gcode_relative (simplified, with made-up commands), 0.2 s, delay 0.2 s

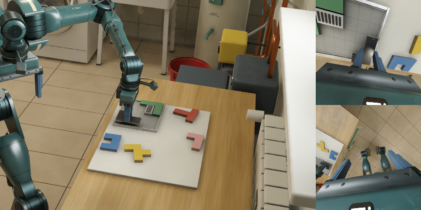R 416 13 337, 0 0 -100, 0 -100 0, 110. L 276 482 49, 0 0 -100, 69 -73 0, 28. Base. Camera 1586 -460 1083, -66 54 -52, 60 80 8

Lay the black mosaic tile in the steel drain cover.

T2 G91 G1 X-0.6 Y-2.6 Z-4.4 A0.0 B0.0 C0.0 S19.0
